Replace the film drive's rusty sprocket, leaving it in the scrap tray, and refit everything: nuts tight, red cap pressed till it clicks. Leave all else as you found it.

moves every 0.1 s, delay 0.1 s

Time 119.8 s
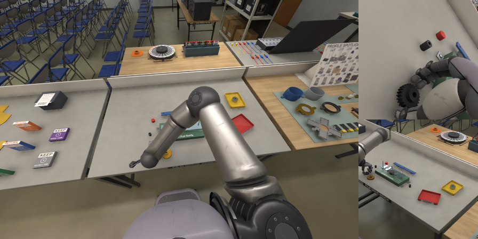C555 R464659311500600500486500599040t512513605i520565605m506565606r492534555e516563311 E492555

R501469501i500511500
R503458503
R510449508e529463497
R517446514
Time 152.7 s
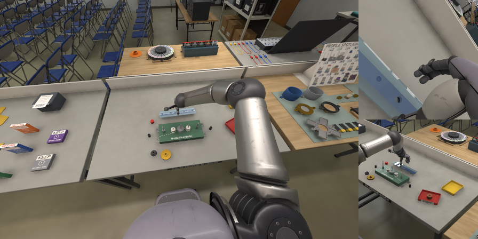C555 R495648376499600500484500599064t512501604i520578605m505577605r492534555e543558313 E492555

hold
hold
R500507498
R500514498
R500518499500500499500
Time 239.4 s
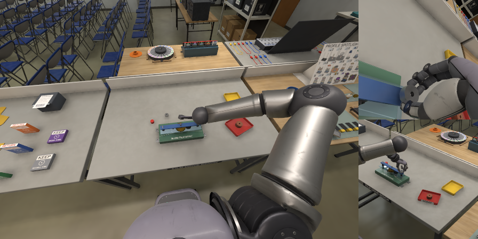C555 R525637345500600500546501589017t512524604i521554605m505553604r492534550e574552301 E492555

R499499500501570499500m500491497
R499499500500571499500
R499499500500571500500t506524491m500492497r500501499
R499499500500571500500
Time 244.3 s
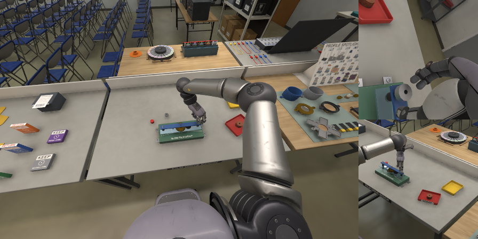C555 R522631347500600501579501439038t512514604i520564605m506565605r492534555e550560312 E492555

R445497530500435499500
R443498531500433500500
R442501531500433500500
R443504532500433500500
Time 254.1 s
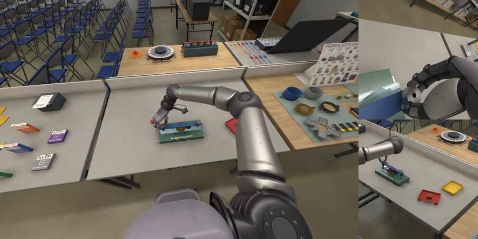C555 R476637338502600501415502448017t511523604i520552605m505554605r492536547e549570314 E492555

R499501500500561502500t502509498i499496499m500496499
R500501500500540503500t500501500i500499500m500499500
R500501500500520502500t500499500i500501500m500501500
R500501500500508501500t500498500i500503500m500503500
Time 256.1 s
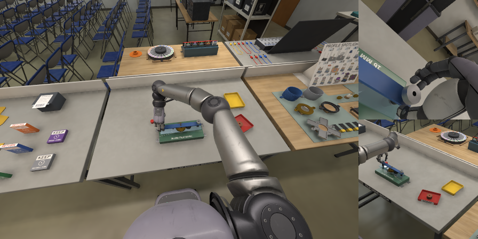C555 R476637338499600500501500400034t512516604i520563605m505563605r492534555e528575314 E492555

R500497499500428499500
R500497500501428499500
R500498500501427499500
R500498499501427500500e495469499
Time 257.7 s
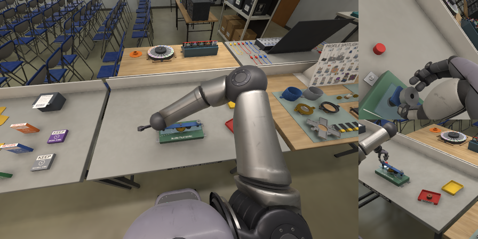C555 R476636339500600499487501599028t512519604i520559605m505559605r492534555e537547310 E492555

Rt500498500i500495500m500495500
Ri500495500m500495500
Ri500495500m500495500
Rt501500500i500499500m500499500
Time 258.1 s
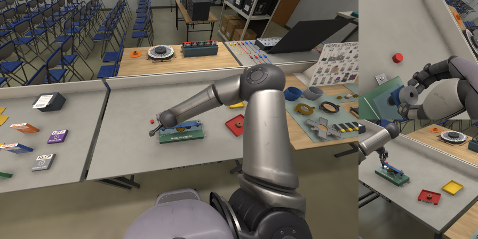C555 R476636338500600500454500589024t512518604i520555606m505554605r492534555e545545309 E492555

Rt501507499i499497499m500498499
Rt501514498i499494498m500495498r500500498
Rt501517496i499491497m500493497
R499499498500510500500r500500497
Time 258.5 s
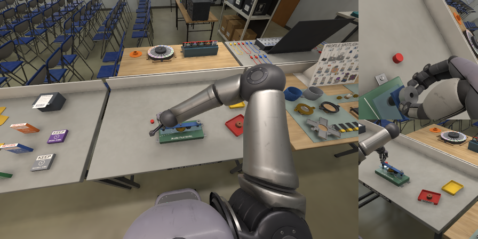C555 R476636338500600500454500589019t513522604i520554605m505553605r492534554e545546309 E492555

R499499499499531500500t501516496i498489497m499491497
R499500499499552500500r500500498e467508505
R499499499500565499500i498490497r500500498
R499499499500570499500t504516495m500493497r500500498
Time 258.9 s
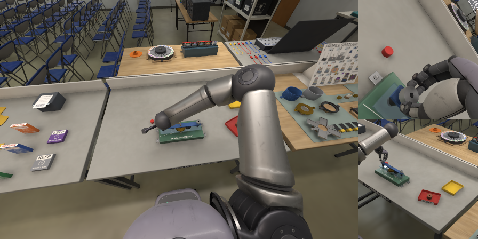C555 R475636339499600499488501599017t511522604i520552605m505552605r492534552e541546310 E492555

R499500498500571499500
R499500498500572499500r500500498
R499500498500572499500
R498499498500572499500
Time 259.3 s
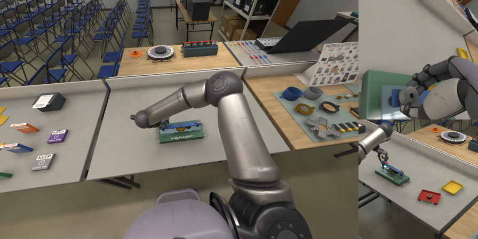C555 R476636339499600499563501577017t511522604i520552605m505552605r492534549e526551311 E492555

R498499499500572500500t505517495r500501498
R498500499500572500500
R498500499500572500500
R498500500500572500500
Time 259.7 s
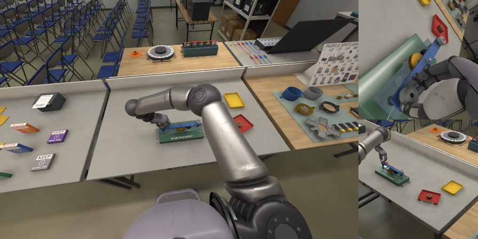C555 R476636338499600500600501507018t511523604i520553605m505552605r492535547e516561311 E492555

R498500500500572500500m500492497r499501499
R499500500500572500500
R499500501500573500500
R499500501500573500500
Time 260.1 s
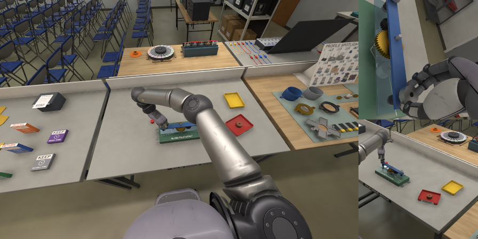C555 R476636338499600500574500433017t513523604i520553606m505552605r491536546e512570310 E492555

R500500501500573500500
R500500501500573500500
R500500501499573500500
R500500501499573500500
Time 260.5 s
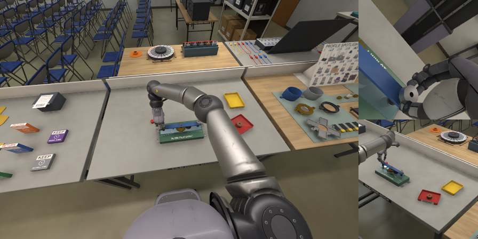C555 R475636338500600501502501400017t513523604i520553605m505552605r491536546e522573313 E492555

R501500501499573500500
R501500501500573500500
R501500500500573501500
R501500500500573501500
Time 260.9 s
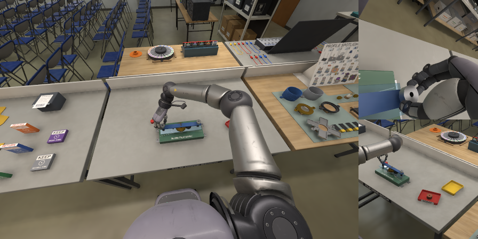C555 R475636338501600500429501430017t513523604i520553605m505552605r491536546e542570315 E492555

R501500499500573501500
R501500499500563501500t502509498i499494498m500496498
R501499499500542502500t500501500i500499500m500499500
Rt500499500i500501500m500501500
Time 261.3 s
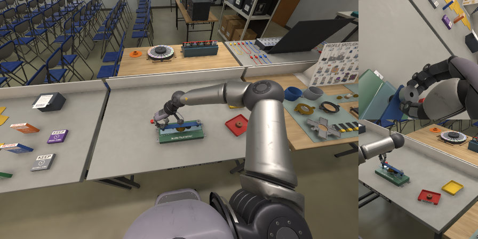C555 R475636338501600499400501499018t513522604i520553605m505552605r491536546e554558311 E492555

R500500499501508501500t501498500i500503500m500503500
Rt501497500i500504500m500504500
R500500499t501493500i500509500m500509500r500499502
Rt500495500i500507500m500508500r500499504
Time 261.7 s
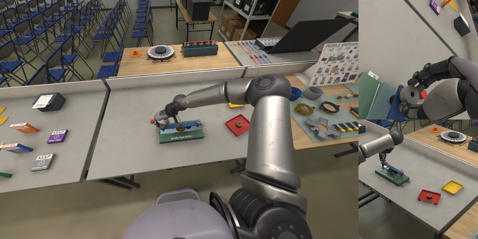C555 R475637338500600500401500511025t513519604i521557606m505556605r491536546e554552310 E492555

Rt500497500
R499499500500498500500i499501500m500502500r501499505
R499499499500480500500t500501500r501499505
R499499499500457499500
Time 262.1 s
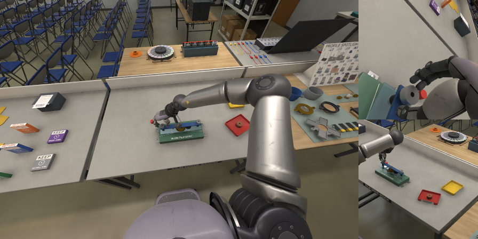C555 R475636338500600500400500509035t513515604i520563606m505563605r491534552e554552310 E492555

R501500500500439500500r500500503
R501500501500431500500
R500499499499428501500
R499499498499427501500
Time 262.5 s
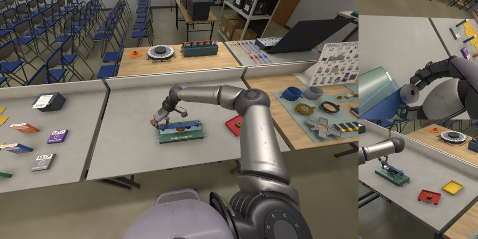C555 R475637339501600501415501447034t513516604i520563606m505563605r492534555e552566313 E492555

R499498497499427501500
R499499498499427500500
R499498498500427500500
R499498498500428499500
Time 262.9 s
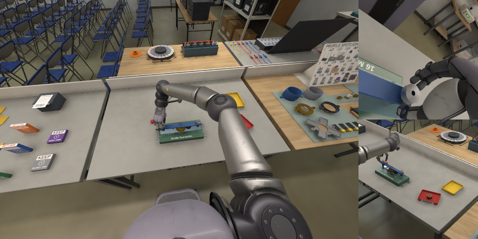C555 R475637338499600500481500402034t513516604i520563606m505563605r492534555e532574315 E492555

R500498498500428499500
R500498499500428499500
R500498499501427499500
R500499500501427499500
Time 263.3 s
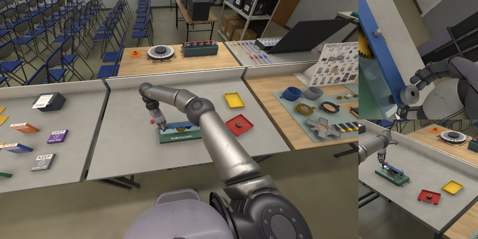C555 R476637338499600500558500418034t513516604i520563606m505563605r492534555e515574311 E492555

R500499499500428499500
R500499499500428499500
R500499499500428500500e513467501
R501499499500428500500
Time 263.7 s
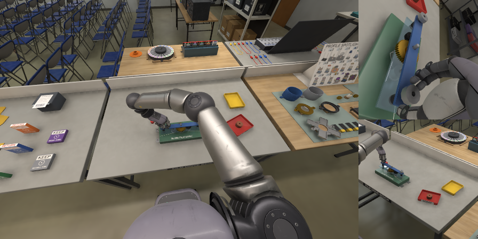C555 R475637338500600500599500487034t513516604i520563606m505563605r492534555e513568311 E492555

R501499499500428500500
R501499499500428499500
R500499498500428499500
R499499498499428499500
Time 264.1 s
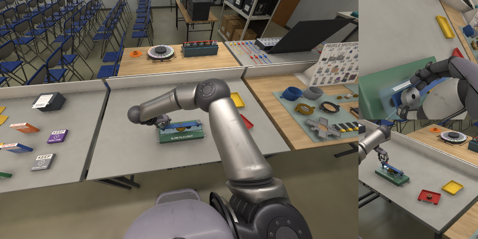C555 R476636339500600501577500563034t513516604i520563606m505563605r492534555e520557311 E492555

R499499497499428500500
R499499497499428500500t500503500i500496500m500496500
R500499497500428500500t500504500i500494500m500495500
R500499498500431500500t500504500i500494500m500495500
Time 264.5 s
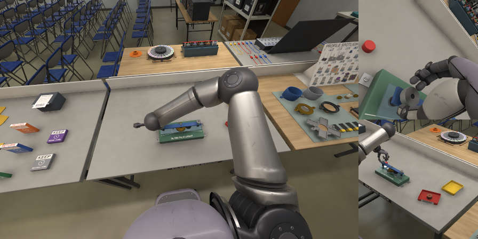C555 R475636339500600499507501600031t513517604i520561606m505561605r492534555e533549311 E492555

R500499498501449500500t500504500i500494500m500495500
R500499498500471500500t500503500i500494500m500495500
Rt500499500i500494500m500495500e510502500
Ri500499499m500495500
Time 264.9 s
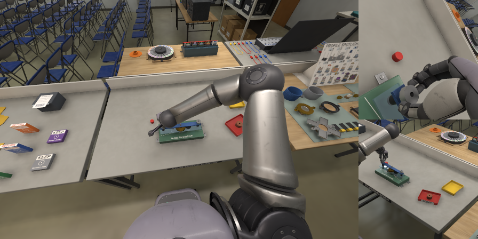C555 R475636338500600500455500589022t513521604i520555606m505555605r492534555e545546309 E492555

R499500499t500503500i500496499m500499500
Rt500510498i499494498m500496498r500500499
Rt501516496i499490497m500494496r500500497
Rt501512497i499492498m500494497
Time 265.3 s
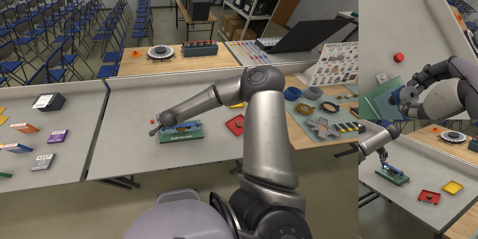C555 R476637338500600500453501588020t513521604i520553606m505554605r492534555e546547309 E492555

R499499499500510500500
R499499499500532500500r500500498
R499499499501552500500r500500498
R499499499501565500500r500500498
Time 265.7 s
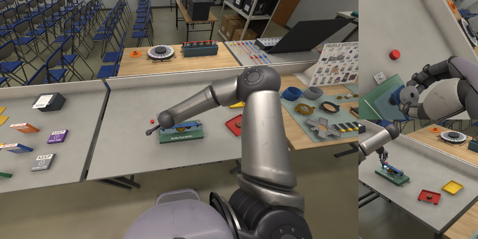C555 R475637338500600499471501596019t513522604i521552606m505553605r492534552e544547310 E492555

R500500499501570500500t502513497r500500498
R500500499501571499500t502515496i498492497m499493497r500500498
R500499499500571499500t503516495i498492497r500500498
R499499498500571499500r500501498
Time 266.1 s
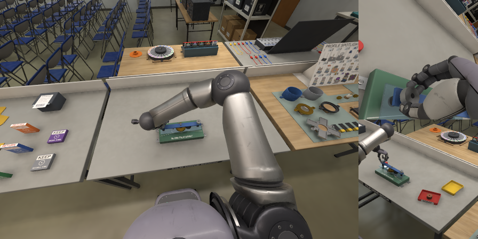C555 R476637339500600500547500588018t512522604i520551605m505553605r492534549e530551311 E492555

R499499498500572500500
R499499498500572499500
R499499498500572499500
R499499498500571499500m500492497r500501499
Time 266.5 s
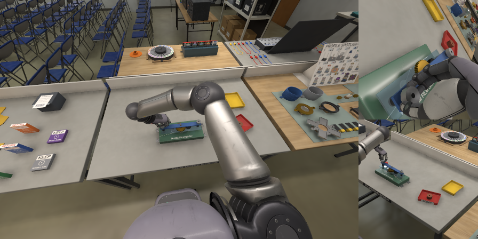C555 R476637339500600500596500527018t512523604i520552605m505554605r492535548e518559311 E492555

R499499498501571500500
R499499499501572500500
R499500499500572500500
R499500499500572500500t503514496i498490497
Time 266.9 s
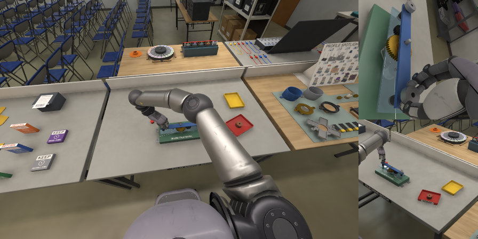C555 R476637338500600500586500448018t513523604i520553605m505554605r492536547e512569310 E492555

R499500499500572500500
R499499500500572500500
R499500500500572500500
R499500500500572500500
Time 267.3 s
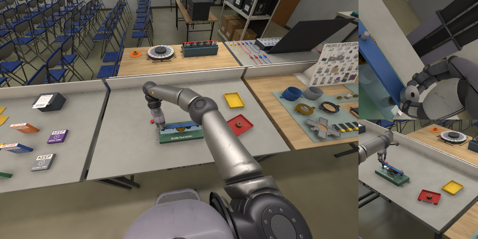C555 R476637338500600500522500402018t514523604i520553606m505553605r492536547e517574312 E492555

R499500500500572500500t500514496
R499499500500573500500
R500499500500573500500
R500500500500573500500
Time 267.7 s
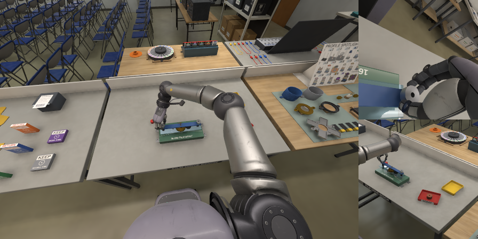C555 R475637338501600500444501417018t514523604i520553606m505553605r492536547e537572315 E492555

R500500501501573501500
R499500500501573501500
R500499500501562502500t500508498i499494498m500496499
R500499500500541502500t500501500i500499500m500499500
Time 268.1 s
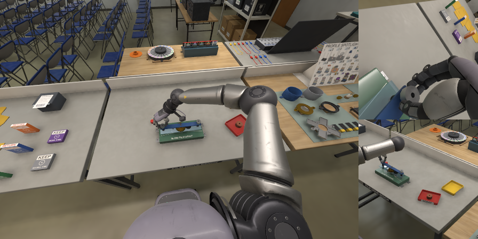C555 R475637338502600500401502485018t513522604i520552605m505553605r492536547e554563312 E492555

Rt500499500i500502500m500501500
R500500500500508501500t500498500i500503500m500503500
Rt500497500i500504500m500504500
Rt500494500i500509500m500507500r500499502
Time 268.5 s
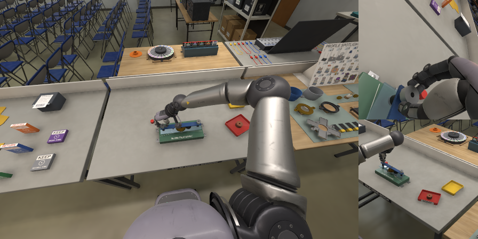C555 R475637338500600500401500511023t513520604i520555606m505556605r492536547e555554310 E492555

Rt500495500m500506500r500499504
Rt500498500r500498505
R499499499500497499500i500501500r500498505
R499499499500479499500r500499504
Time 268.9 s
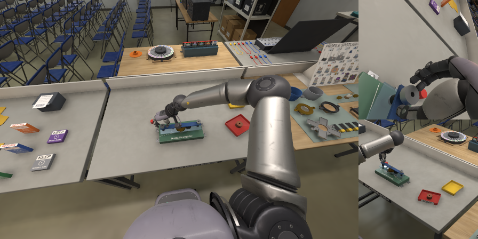C555 R475637338500600500401500511034t513516604i520563606m505562605r492534551e555553310 E492555

R499500499500457499500r500500503
R501500500500440500500
R501500500499431501500
R500499499499428501500r500500501
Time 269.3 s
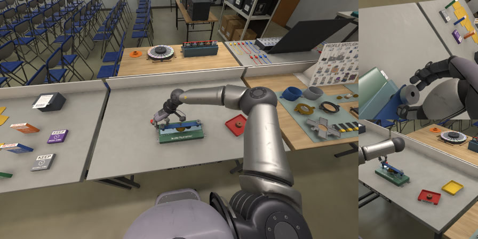C555 R475637339502600501406502466034t513516604i520562606m505562605r492534555e555564312 E492555

R499499498499427501500
R499498497499427500500
R499498498499427500500
R499498498499427499500
